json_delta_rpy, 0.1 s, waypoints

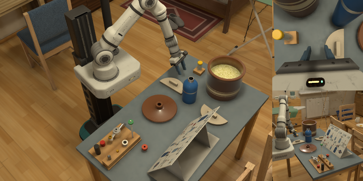R 292 435 80, 40 8 -91, 20 -98 0, 46. Base. Camera 1260 -625 1467, -55 39 -74, 63 77 -6

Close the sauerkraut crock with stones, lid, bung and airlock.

{"arm": {"position": {"x": -6.0, "y": -9.0, "z": 7.0}, "rotation": {"roll": 2.2, "pitch": 6.8, "yaw": 0.1}}, "base": {"forward": 0.4, "left": 0.0, "turn_left": 0.0}}
